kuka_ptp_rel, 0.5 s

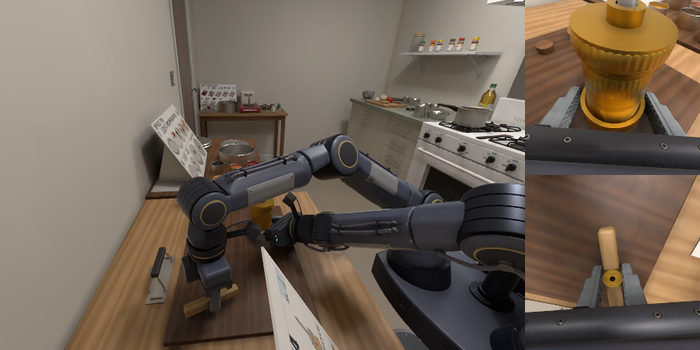R joints -5 58 12 39 -30 88 7, 652 -165 887, 0 0 -100, -12 99 0, 23. L joints -38 67 19 81 21 -15 128, 465 -366 868, 42 -80 -43, -88 -47 0, 79. Torso joints 396. Base. Camera 695 185 1323, -34 -84 -43, -93 37 2

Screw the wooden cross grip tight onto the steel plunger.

R: PTP_REL {A1 1.64, A2 -13.30, A3 0.00, A4 5.24, A5 1.70, A6 7.20, A7 12.32}
R: GRIP(17.6)
L: PTP_REL {A1 -0.04, A2 -0.05, A3 -0.04, A4 0.00, A5 0.05, A6 0.05, A7 0.00}
L: GRIP(94.4)
